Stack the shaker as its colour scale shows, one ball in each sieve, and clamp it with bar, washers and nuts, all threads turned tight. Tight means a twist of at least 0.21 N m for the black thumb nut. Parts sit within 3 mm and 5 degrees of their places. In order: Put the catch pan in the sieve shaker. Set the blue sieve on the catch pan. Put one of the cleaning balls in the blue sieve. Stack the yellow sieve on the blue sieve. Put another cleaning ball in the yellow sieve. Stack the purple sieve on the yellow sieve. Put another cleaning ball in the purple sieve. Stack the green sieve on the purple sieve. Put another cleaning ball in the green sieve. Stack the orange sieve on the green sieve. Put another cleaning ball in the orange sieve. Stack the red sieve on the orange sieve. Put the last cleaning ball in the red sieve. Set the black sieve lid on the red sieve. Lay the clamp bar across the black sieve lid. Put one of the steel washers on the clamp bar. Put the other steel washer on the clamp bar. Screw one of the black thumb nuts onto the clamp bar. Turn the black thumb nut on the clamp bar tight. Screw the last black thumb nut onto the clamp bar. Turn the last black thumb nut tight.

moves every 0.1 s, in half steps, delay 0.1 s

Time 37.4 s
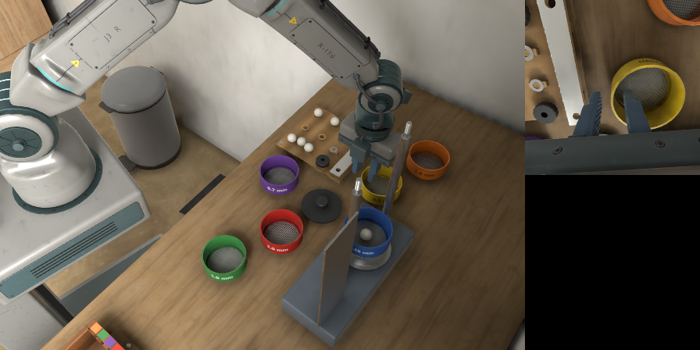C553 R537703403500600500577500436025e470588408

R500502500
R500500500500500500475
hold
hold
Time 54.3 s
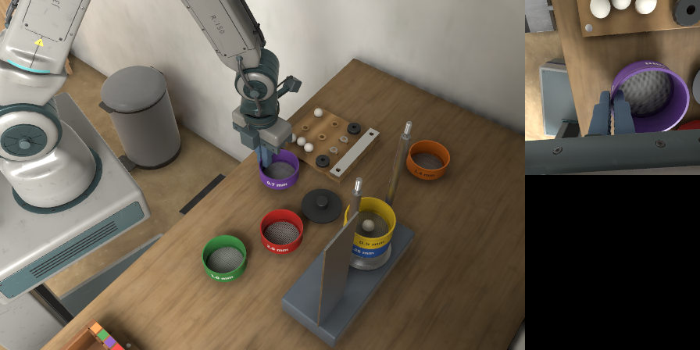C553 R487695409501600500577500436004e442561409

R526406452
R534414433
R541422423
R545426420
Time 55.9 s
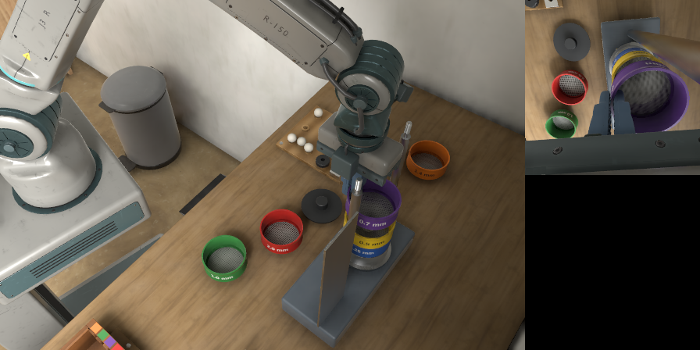C553 R523662364500600500577500436004e450563389

hold
hold
R500512500
R501524502
R501528502
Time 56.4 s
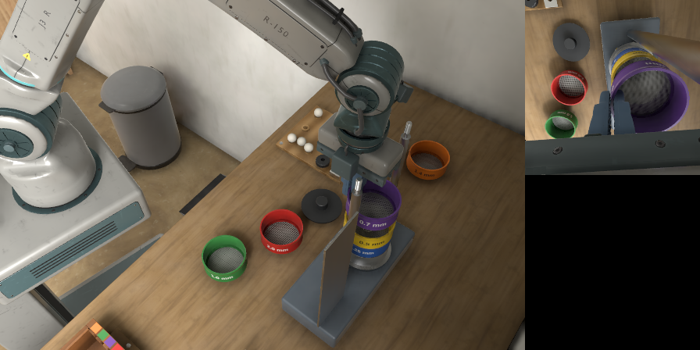C553 R523664364500600500577500436004e451564389

R500522500
R499518498
R500514500
R500508500
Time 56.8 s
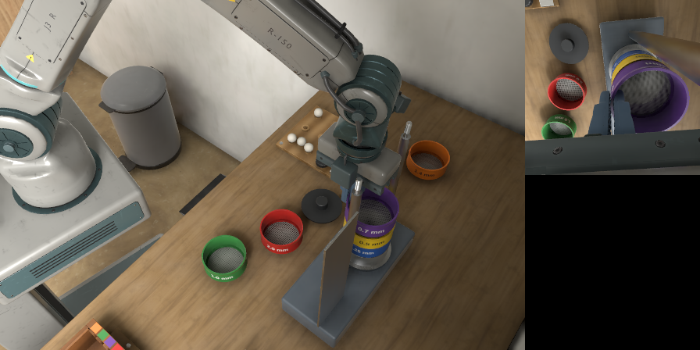C553 R523668364500600500577500436004e452565389

hold
hold
hold
R500500500500502500514
hold
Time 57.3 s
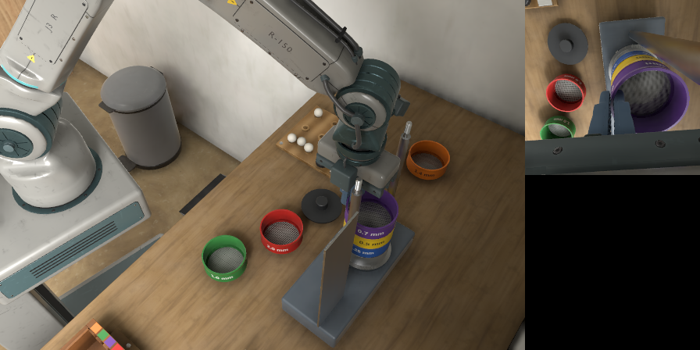C553 R523669364500600500577500436004e452565389

R500500500500500500500
hold
hold
hold
R500478500e493496508
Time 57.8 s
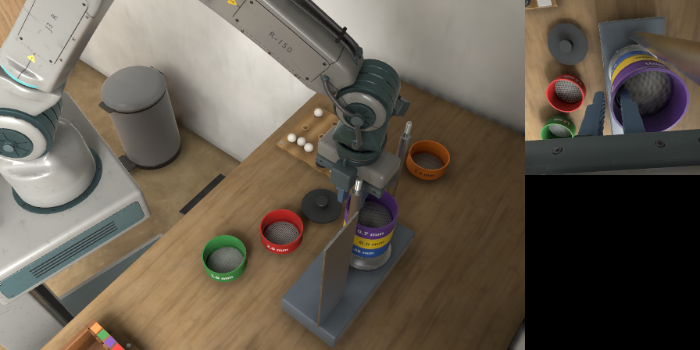C553 R523669364500600500577500436018e452565389

R498458501
R490444510
R476446521500500500514
R454464545
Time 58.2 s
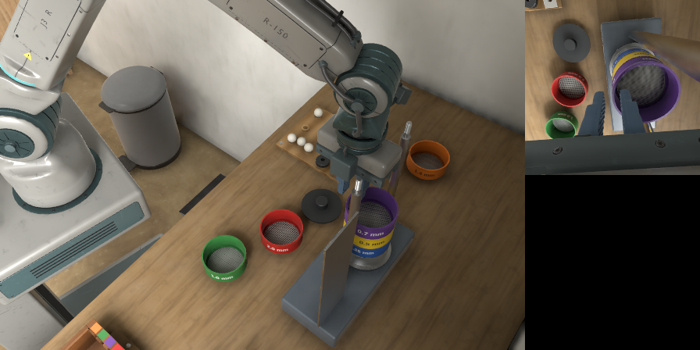C553 R522660365500600500577500436018e446561391

R440490569
R450512589
R473528599
R495538605
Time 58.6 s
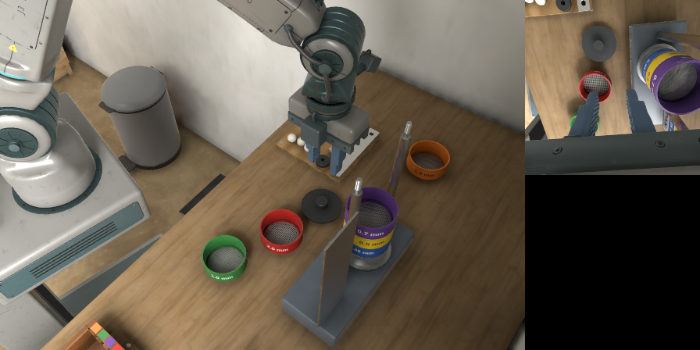C553 R512659380501600500577500436032e437556397

R506542606
R509544607
R511546605
R511544605
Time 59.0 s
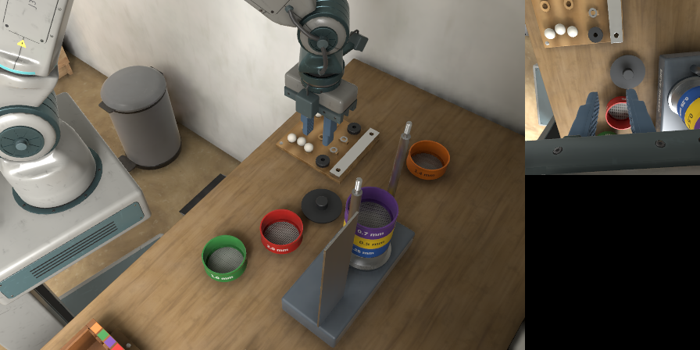C553 R512668402500600500577500436032e441559406

R513544606
R512544604
R511544605
R511544605
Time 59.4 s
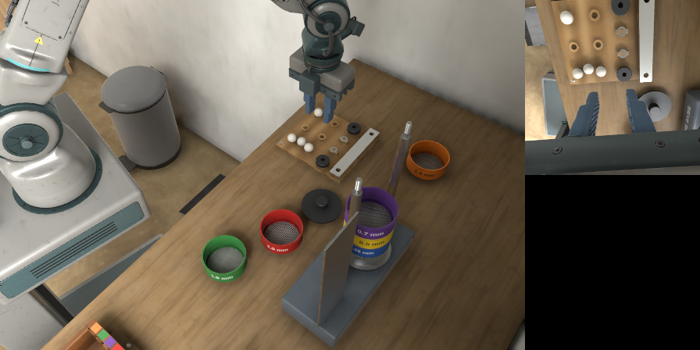C553 R515677425500600500577500436032e446566417

R510546601e519542561
R509554587
R507558568
R505552539
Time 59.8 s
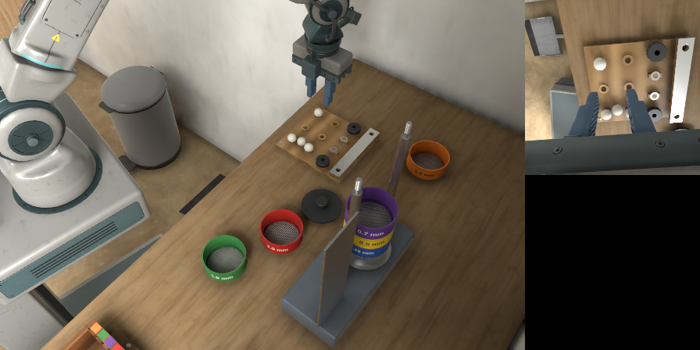C553 R517688444500600500577500436032e451575428

R503540518
R499524506
R500514500
hold
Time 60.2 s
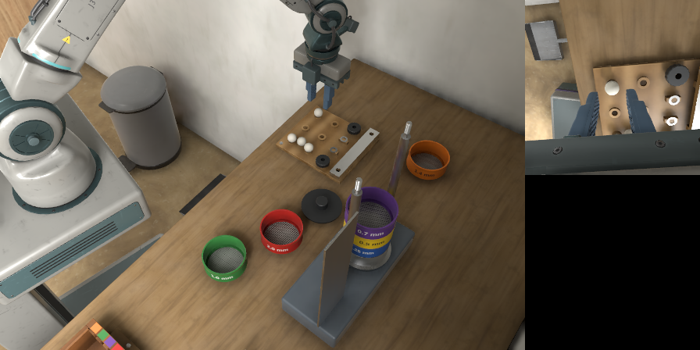C553 R517695448500600500577500436032e453579430

R499502498
hold
hold
R500510500
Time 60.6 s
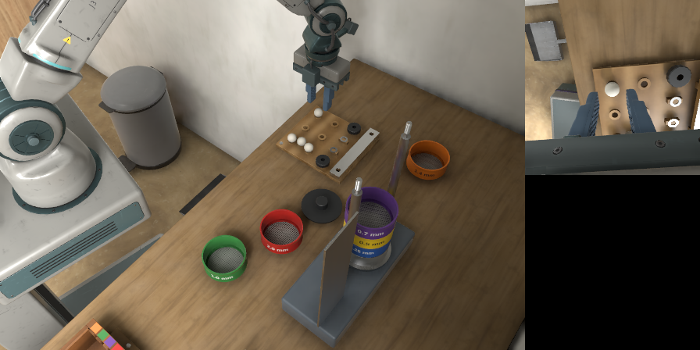C553 R517696448500600500577500436032e454579430

R497522500
R497530500
R500528500
R500522500
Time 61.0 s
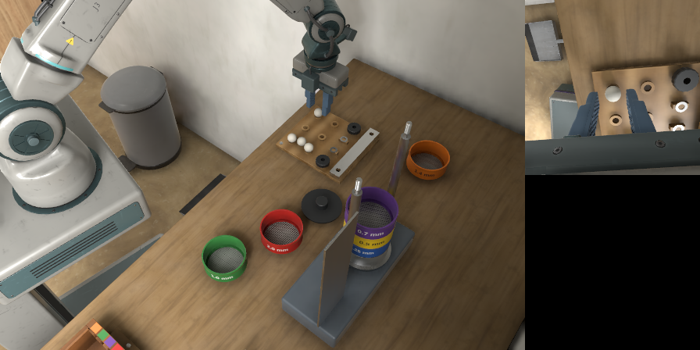C553 R517701448500600500577500436032e456582431

R500514500
R500508500
hold
hold
